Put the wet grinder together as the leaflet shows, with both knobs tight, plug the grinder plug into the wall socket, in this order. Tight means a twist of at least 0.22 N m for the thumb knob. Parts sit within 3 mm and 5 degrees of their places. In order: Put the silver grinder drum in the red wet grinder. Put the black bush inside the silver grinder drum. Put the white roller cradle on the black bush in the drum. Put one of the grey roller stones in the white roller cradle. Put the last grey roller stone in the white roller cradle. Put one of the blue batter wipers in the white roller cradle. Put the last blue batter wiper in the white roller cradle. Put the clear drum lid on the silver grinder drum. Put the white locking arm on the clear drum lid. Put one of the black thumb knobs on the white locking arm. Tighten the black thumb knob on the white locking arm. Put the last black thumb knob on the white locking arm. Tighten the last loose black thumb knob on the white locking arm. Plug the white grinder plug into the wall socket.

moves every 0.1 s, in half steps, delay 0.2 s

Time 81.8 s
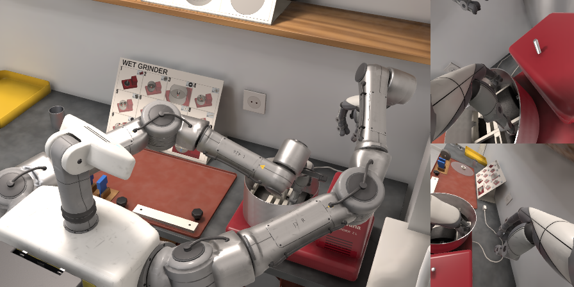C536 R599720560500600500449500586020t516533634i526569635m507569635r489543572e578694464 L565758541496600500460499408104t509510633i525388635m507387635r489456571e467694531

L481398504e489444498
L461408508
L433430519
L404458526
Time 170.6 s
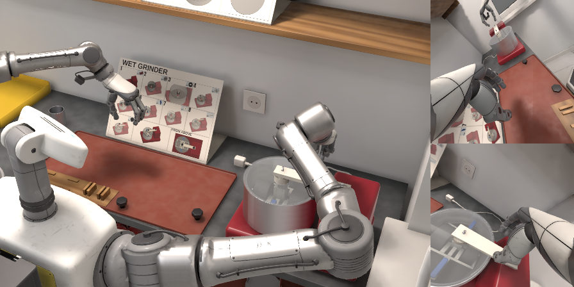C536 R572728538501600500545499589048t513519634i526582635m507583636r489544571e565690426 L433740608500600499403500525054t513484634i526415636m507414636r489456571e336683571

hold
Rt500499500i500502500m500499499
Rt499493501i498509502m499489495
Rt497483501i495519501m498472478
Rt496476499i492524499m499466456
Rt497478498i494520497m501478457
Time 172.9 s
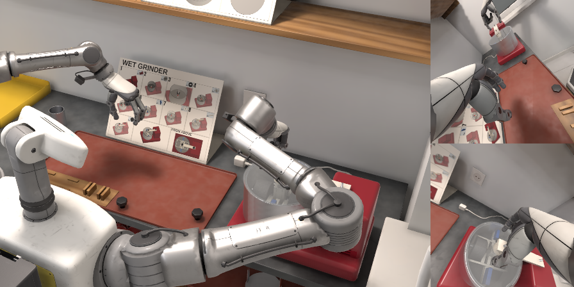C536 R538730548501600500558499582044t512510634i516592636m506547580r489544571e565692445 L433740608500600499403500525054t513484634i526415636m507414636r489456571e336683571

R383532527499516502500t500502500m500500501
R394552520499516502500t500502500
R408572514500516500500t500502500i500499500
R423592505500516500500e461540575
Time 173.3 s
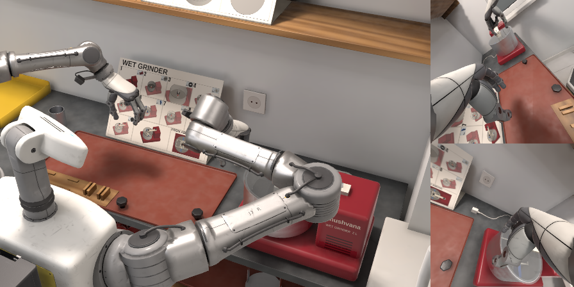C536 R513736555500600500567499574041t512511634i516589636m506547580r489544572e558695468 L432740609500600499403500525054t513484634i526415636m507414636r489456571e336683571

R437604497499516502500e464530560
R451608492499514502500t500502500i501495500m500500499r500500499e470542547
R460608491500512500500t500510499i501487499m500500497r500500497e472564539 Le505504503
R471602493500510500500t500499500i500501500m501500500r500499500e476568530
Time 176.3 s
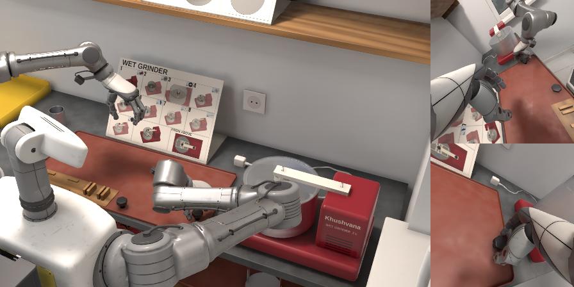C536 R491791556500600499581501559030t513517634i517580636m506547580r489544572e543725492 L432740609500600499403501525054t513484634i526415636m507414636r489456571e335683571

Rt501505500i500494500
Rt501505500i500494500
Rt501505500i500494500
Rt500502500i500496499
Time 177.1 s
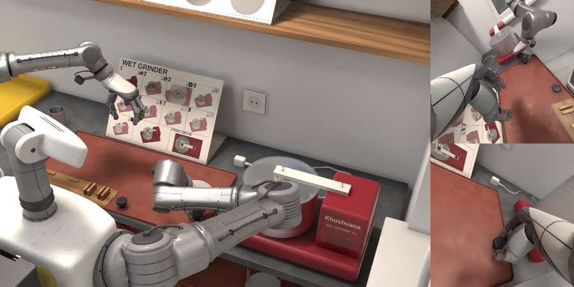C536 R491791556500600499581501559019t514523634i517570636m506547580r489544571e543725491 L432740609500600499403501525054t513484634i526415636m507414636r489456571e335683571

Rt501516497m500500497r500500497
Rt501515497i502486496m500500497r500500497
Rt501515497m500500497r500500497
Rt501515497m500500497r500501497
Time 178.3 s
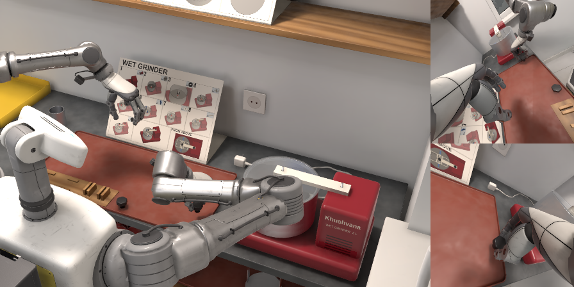C536 R492780556500600499580500560018t514524634i517570636m507548568r489546561e545720491 L432740609500600499403501525054t513484634i526415636m507414636r489456571e335683571

R547382516499480502500t501515497
R554380516499476502500t501515497
R564382511500474500500t501515497
R573390505500474500500t501515497e533440431
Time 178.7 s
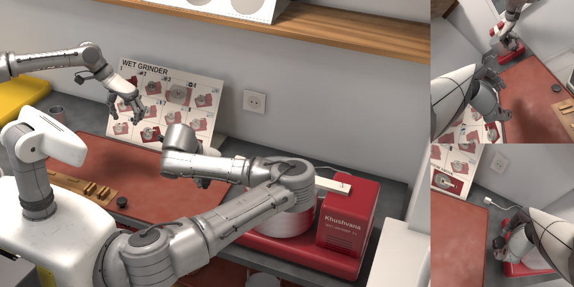C536 R499758559500600498572501569018t514524634i517570636m507548568r489547560e550703485 L432740609500600499403501525054t513484634i526415636m507414636r489456571e335683571

R588408493502474501500t501515497e534450417
R603426481502472501500t501515497
R616450468500472500500t501515497
R620470458500474500500t501515497
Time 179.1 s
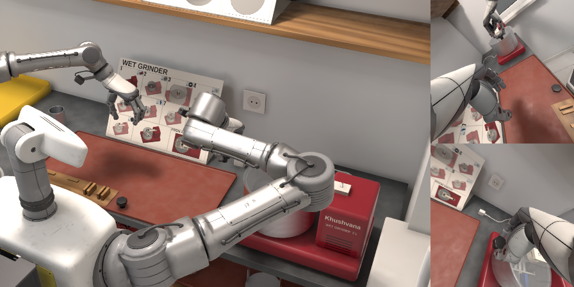C536 R514735560500600498558501582018t514524634i517570636m507548568r489547560e557690470 L432740609500600499403501525054t513484634i526415636m507414636r489456571e335683571

R615488455502478501500t501515497
R606498457503480499500t501515497
R581504467501484498500t501515497
R554506475500490500500e503496462
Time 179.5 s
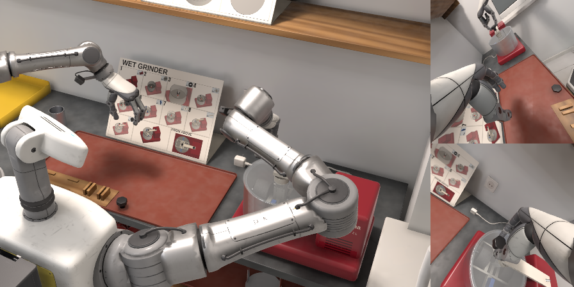C536 R539728553500600498541502591018t514524634i517570636m507548568r489547560e564688448 L433740608500600499403501525054t513484634i526415636m507414636r489456571e335683571

R528506487500496500500e501498484
R510502495
hold
hold
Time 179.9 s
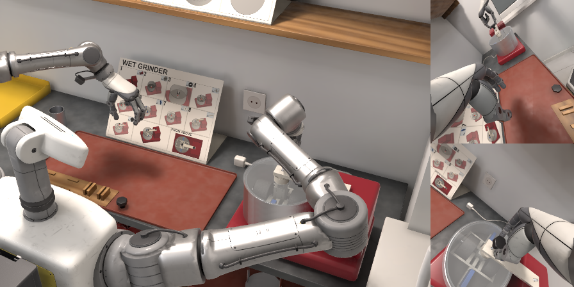C536 R552729548500600499533501594018t514524634i517570636m507548568r489547560e565688437 L433740608500600499403500525054t513484634i526415636m507414636r489456571e335683571

hold
R498498496
hold
hold
hold
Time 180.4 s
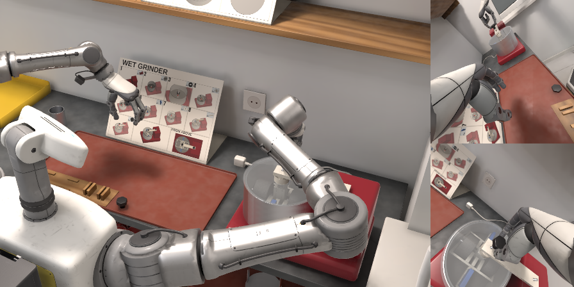C536 R553730547501600499533501594018t514524634i517570636m507548568r489547560e565688437 L433740608500600499403500525054t513484634i526415636m507414636r489456571e335683571

hold
R498498499500498500500
R496498500
hold
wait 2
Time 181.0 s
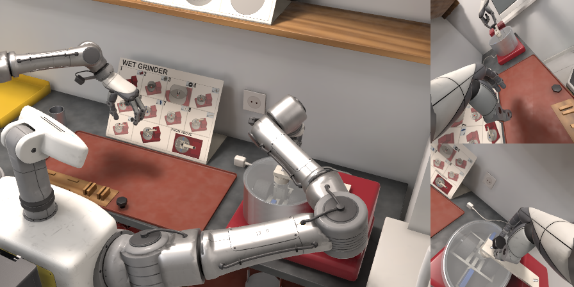C536 R552730548500600499532501595018t514524634i517570636m507548568r489547560e565688437 L433740608500600499403500525054t513484634i526415636m507414636r489456571e335683571

R498504499499500497500
R498508499498500496500
R497510498498500496500
R498510496
R499510497
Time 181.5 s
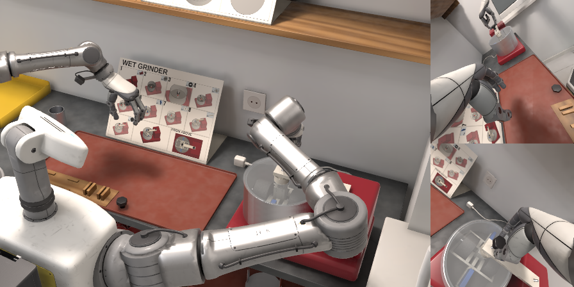C536 R552731548502600498532501595018t514524634i517570636m507548568r489547560e565689438 L433740608500600499403500525054t513484634i526415636m507414636r489456571e335683571

R499510497
R498510499500502500500
R498510499500504500500
R499506497500516500500
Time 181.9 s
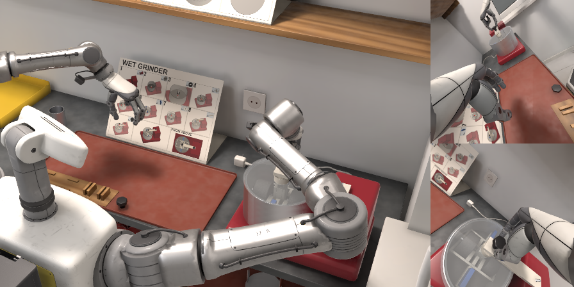C536 R552733548503600497532502595018t514524634i517570636m507548568r489547560e565690438 L433740608500600499403500525054t513484634i526415636m507414636r489456571e335683571

R499502497500530500500
R498502499498542499500
R498502499498548499500
R499502497500542500500
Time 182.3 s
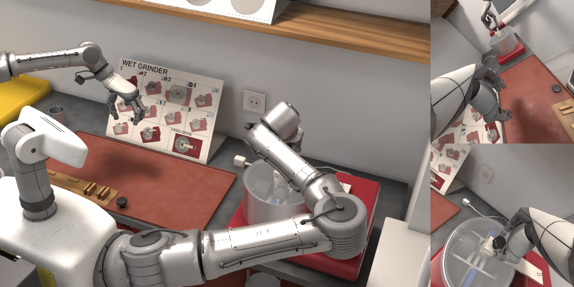C536 R552734548502600497543502590018t514524634i517570636m507548568r489547560e565691439 L433740608500600499403500525054t513484634i526415636m507414636r489456571e335683571

R499502497500532500500
R498502499498518499500
hold
hold
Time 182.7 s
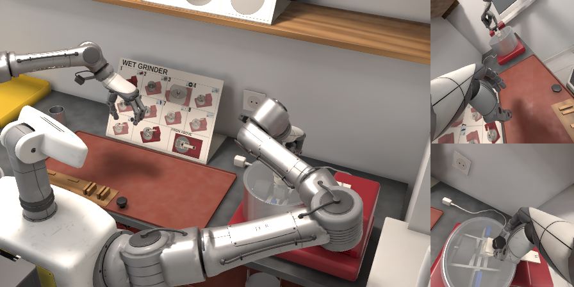C536 R553734547501600497567502574018t514524634i517570636m507548568r489547560e565691445 L433740608500600499403500525054t513484634i526415636m507414636r489456571e336683571

R499498497
hold
hold
hold
Rt502513498i501488497
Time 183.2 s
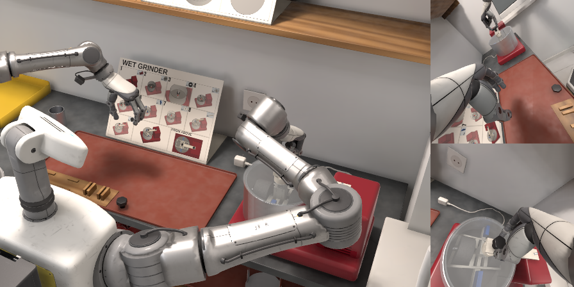C536 R553734547502600496569502572018t514524634i517569636m507548568r489547560e564691446 L433740609500600499403500525054t513484634i526415636m507414636r489456571e335683571

Rt501505499i500495499
Rt500499500i500501500
hold
Rt500499500i500501500
hold
Rt500498500i500502500
Rt499496500i500504500
hold
R498498499t500499500i500505500m500499505r500498504
Rt500502500m500498508r500497507
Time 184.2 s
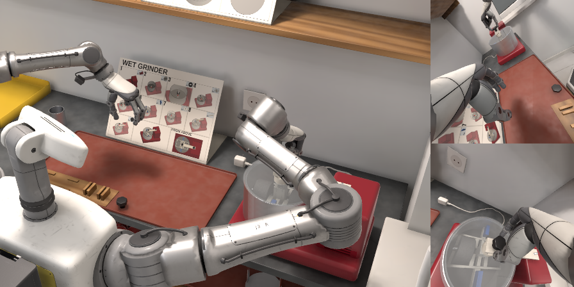C536 R553734547502600496570502572025t513520634i517574636m507548568r489547560e564691446 L433740609500600499403500525054t513484634i526415636m507414636r489456571e335683571

Rt500504500i499502500m500498508r500497507
R499498497m500500507r500499506
R502500489r500499504
R508500481t500502500r500500503
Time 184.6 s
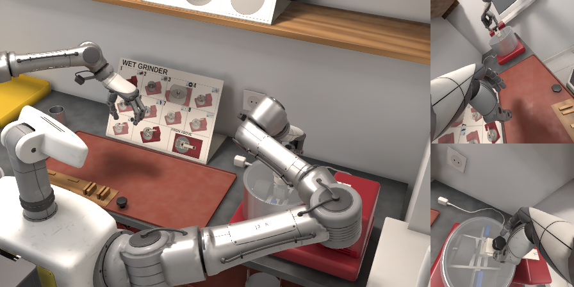C536 R553734548502600496570502572024t514521634i517578636m507546576r489544567e564691446 L433740609500600499403500525054t513484634i526415636m507414636r489456571e335683571

R522500493
R533500515m500500501
R518500516
R494498506
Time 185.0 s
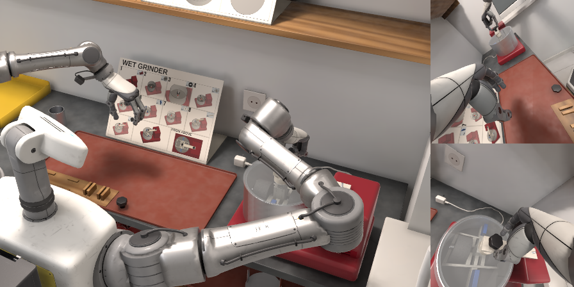C536 R556735546502600496569502572024t514522634i516578636m507547579r489544571e565691443 L433740608500600499403500525054t513484634i526415636m507414636r489456571e335683571

R476498504t501508499
R470500509t502508499
R473500516t502509499
R480500523t502510499
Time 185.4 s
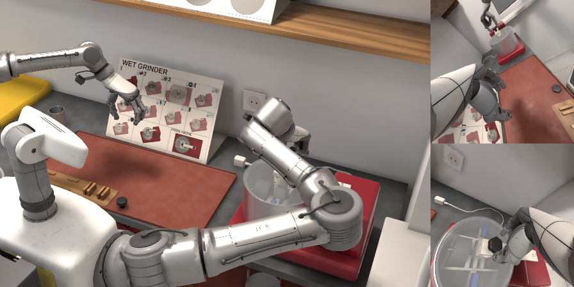C536 R555735548501600495569502572028t513518635i516578636m507547580r489544571e565692445 L433740608500600499403500525054t513484634i526415636m507414636r489456571e336683571

R491500528t502511498
R498500525t502513498
R480500490t503514498
R454498446t503515498
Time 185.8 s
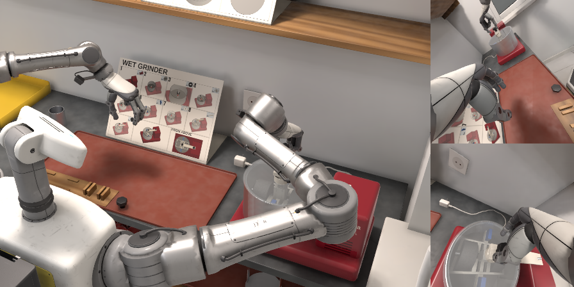C536 R552735553501600495569502572029t513517634i516578636m507547580r489544571e564692451 L432740608500600499403501525054t513484634i526415636m507414636r489456571e336683571

R465496447
R497494475t499496501e503494485
R518498490t498493502i499496499e501494491
R528498487t499493502i499495499
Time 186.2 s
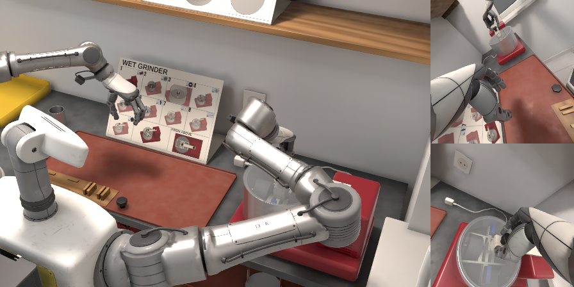C536 R546735546502600496569501572017t516532632i517583636m507547580r489544571e564692447 L433740608500600499403500525054t513484634i526415636m507414636r489456571e335683571

R524498477i498494498
R517496470t500498500i499492499
R507496467i499490499
R498496470i501489499
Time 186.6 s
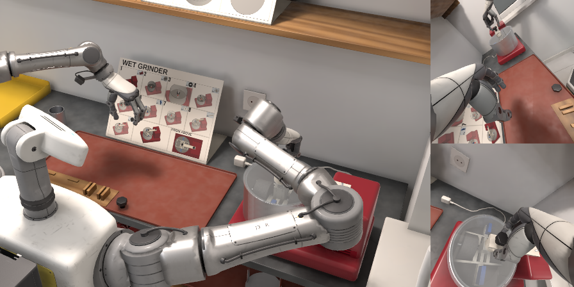C536 R551735545502600496569502572025t514524635i516584636m507547580r489544571e565691444 L433740609500600499403501525054t513484634i526415636m507414636r489456571e335683571

R517498506i501487498
R544500550500500500500i502487498
R532502550
R500502519i500502501
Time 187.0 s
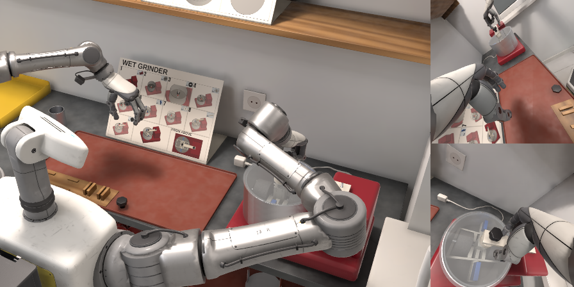C536 R554735543502600496570502572021t514523634i516575635m507547580r489544571e565690440 L433739608500600500403500525054t513484634i526415636m507414636r489456571e335683571

R479500503t501506499i500506501
R471500508t502508499
R472502518t502508499
R479502525t502509499
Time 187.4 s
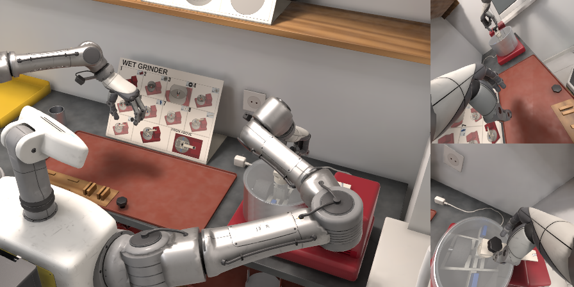C536 R555735548501600496569502572027t513518634i516576635m507547580r489544571e565692445 L433740608500600500403500525054t513484634i526415636m507414636r489456571e336683571

R491500528t502510499
R499500523t502512499
R482500488t502513499e499496502
R454498446t503514499e504488472
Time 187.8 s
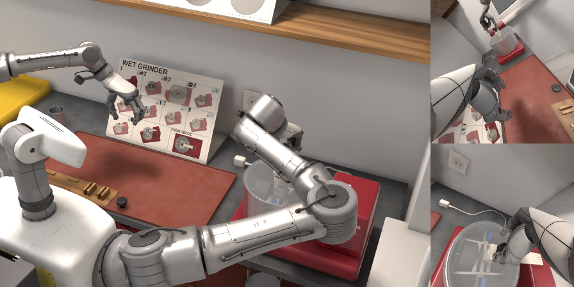C536 R552735553501600496569502572029t513517634i516578635m507547580r489544571e564693451 L432740609500600499403501525054t513484634i526415636m507414636r489456571e336683571

R464496446t502509499
R497496475t500497500
R520498491t499493501
R526498489i499494500
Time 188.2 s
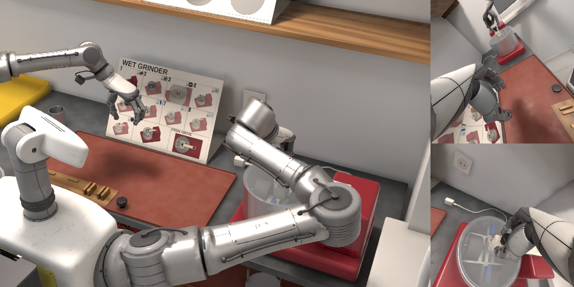C536 R546735546502600497569501572017t515531633i517583636m507547580r489544571e564691447 L433740608500600499403500525054t513484634i526415636m507414636r489456571e335683571

R524498477i498494500
R517496470i498493499
R507498467t500499500i499491499
R498498470i500489499
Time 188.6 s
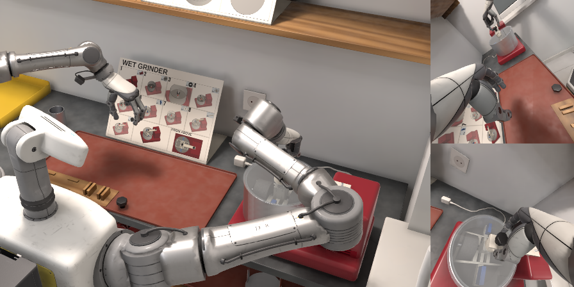C536 R551735545502600496569502572025t514524634i516584636m507547580r489544571e565691444 L433740609500600499403501525054t513484634i526415636m507414636r489456571e335683571

R517498506i501488499
R544500550i502487498
R532502550
R501502520i500502500
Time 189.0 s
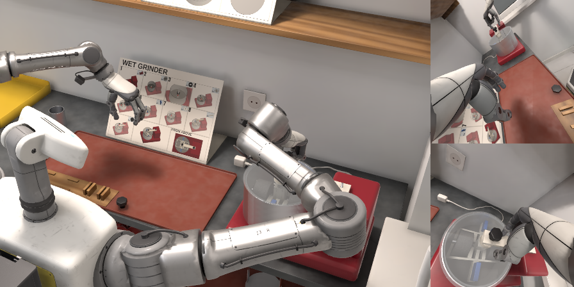C536 R554735543502600496570502572021t514523634i516575635m507547580r489544571e565691440 L433739608500600500403500525054t513484634i526415636m507414636r489456571e335683571

R479500503t501506499i500506501
R470500507t502508499
R472500518t502509499e495498526
R479502525
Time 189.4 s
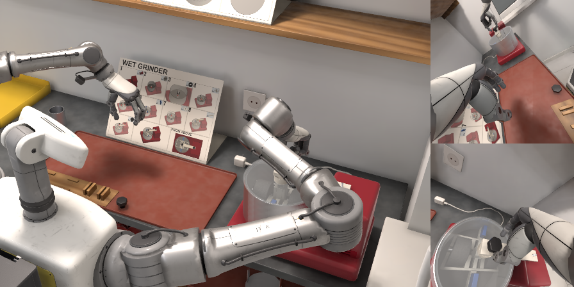C536 R555735548501600496569502572027t513518634i516576635m507547580r489544571e565692445 L433740608500600500403500525054t513484634i526415636m507414636r489456571e336683571

R490500527t502510499
R499500523t502512499
R482498488t502513499
R454498446t503514499
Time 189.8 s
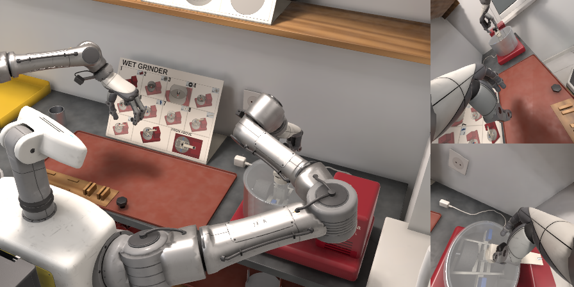C536 R551735553501600496569502572028t513517634i516577635m507547580r489544571e564692451 L432740609500600499403501525054t513484634i526415636m507414636r489456571e336683571

R465498447
R497496475t500497500
R520498491t499493501
R528498487
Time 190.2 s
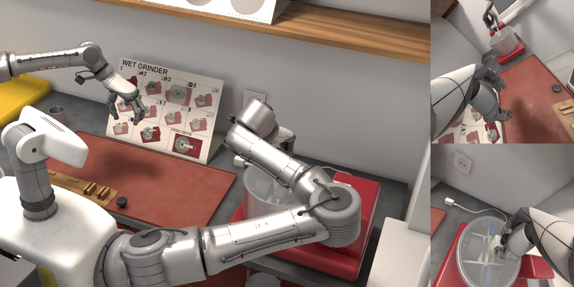C536 R546735546502600497569501572018t515531633i517582636m507547580r489544571e564691447 L433740608500600499403500525054t513484634i526415636m507414636r489456571e335683571

R524498477i498495499
R517496470i498493499
R506496466i499491499
R496498469i500490499
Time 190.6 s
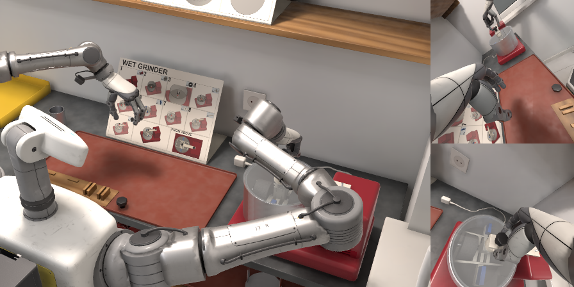C536 R551735545502600496569502572025t514524634i516584636m507547580r489544571e565691444 L433740609500600499403501525054t513484634i526415636m507414636r489456571e335683571

R504498493i501488499
R514498523i502487499
R506500535
R489500531i501494499
